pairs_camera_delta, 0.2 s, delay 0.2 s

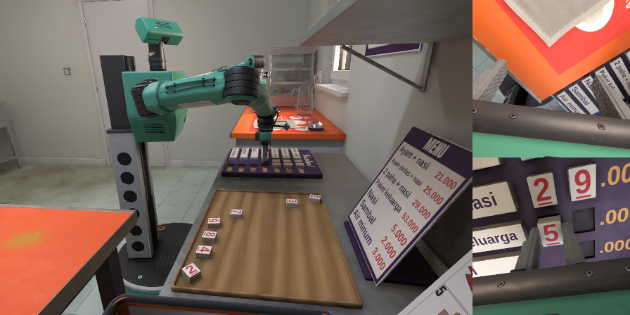R 130 -2 1178, 1 95 32, -10 32 -94, 27. L 112 -313 1468, 1 95 31, 58 25 -78, 110. Base. Camera 424, -2 -95 -32

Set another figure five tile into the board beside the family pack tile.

R: position x=+0 y=+11 z=+4 rotation rx=+0.0 ry=+0.0 rz=-0.1 grip=-27 | L: position x=+0 y=+0 z=+0 | base forward=+0 left=+0 turn_left=+0.0
